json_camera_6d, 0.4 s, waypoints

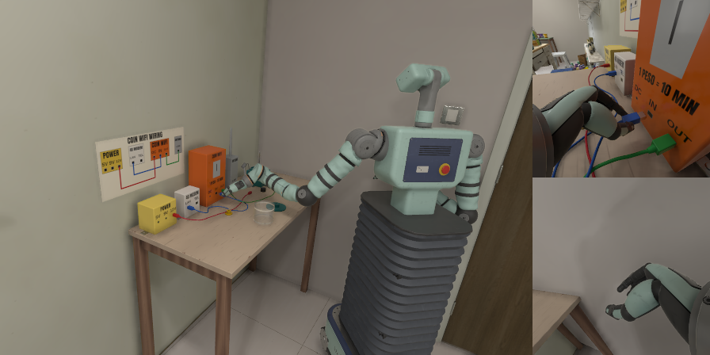R 587 -4 1634, -79 28 54, 48 -27 84, 17, tips 13 19 104, 13 60 105, 5 37 63. L -201 82 1477, -67 51 54, 48 -26 84, 3, tips 14 -28 104, 14 -50 105, 5 -38 53. Base. Camera 641, 7 -94 -33
{"right": {"position": [0.587, -0.004, 1.634], "rotation": [-0.381, -0.922, -0.075, 0.477, -0.265, 0.838], "gripper": 0.017, "thumb": [0.013, 0.019, 0.104], "index": [0.013, 0.060, 0.105], "middle": [0.005, 0.037, 0.063]}, "left": {"position": [-0.201, 0.082, 1.477], "rotation": [-0.571, -0.818, 0.068, 0.479, -0.265, 0.837], "gripper": 0.003, "thumb": [0.014, -0.028, 0.104], "index": [0.014, -0.050, 0.105], "middle": [0.005, -0.038, 0.053]}, "base": [0.000, 0.000, 0.000]}

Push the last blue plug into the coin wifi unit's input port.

{"right": {"position": [0.587, -0.004, 1.634], "rotation": [-0.380, -0.922, -0.076, 0.477, -0.266, 0.838], "gripper": 0.016, "thumb": [0.012, 0.019, 0.104], "index": [0.013, 0.060, 0.105], "middle": [0.005, 0.037, 0.063]}, "left": {"position": [-0.203, 0.082, 1.478], "rotation": [-0.568, -0.821, 0.061, 0.472, -0.264, 0.841], "gripper": 0.000, "thumb": [0.014, -0.034, 0.102], "index": [0.014, -0.043, 0.103], "middle": [0.005, -0.037, 0.054]}, "base": [0.000, 0.000, 0.000]}
